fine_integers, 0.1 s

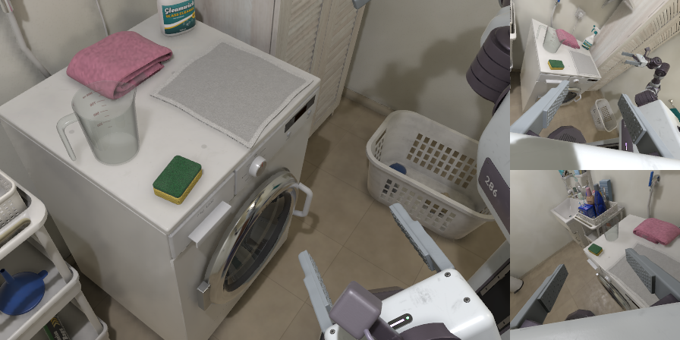R 297 -417 466, 85 24 -47, 25 -97 -4, 104. L 449 109 497, 0 -94 -34, -88 -16 44, 86. Camera 596 305 860, -14 -62 -77, -99 16 5
29723,-41746,46559,-25422,-2889,-15157,10400,44884,10914,49683,17013,-10271,7160,8622

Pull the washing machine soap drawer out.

31925,-42134,43152,-24406,-2092,-14741,6399,46101,8735,45871,16876,-9493,6691,4622
